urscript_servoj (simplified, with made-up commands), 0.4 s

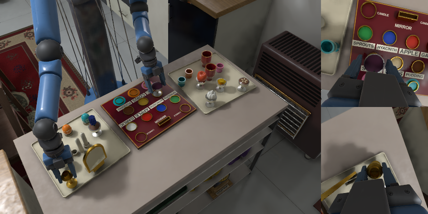R joints 32 38 43 6 -62 -19, 634 -531 73, 34 -9 -94, -26 -97 0, 44. L joints -30 2 97 -10 -81 30, 473 30 69, 34 0 -94, 0 -100 0, 70. Torso joints 716. Base. Camera 1229 -521 1029, -51 38 -77, 62 78 -2
right: servoj([0.5525, 0.6706, 0.7424, 0.1133, -1.0737, -0.3309])
right: rq_move(136)
left: servoj([-0.5299, 0.0293, 1.6898, -0.1737, -1.4175, 0.5265])
left: rq_move(64)
set_torso([0.716])
set_base([0.000, 0.000, 0.0000])

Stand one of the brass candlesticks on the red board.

right: servoj([0.5523, 0.6606, 0.7826, 0.1112, -1.1031, -0.3268])
right: rq_move(152)
left: servoj([-0.5296, 0.0268, 1.7061, -0.1737, -1.4303, 0.5238])
set_base([0.000, 0.000, -0.0001])
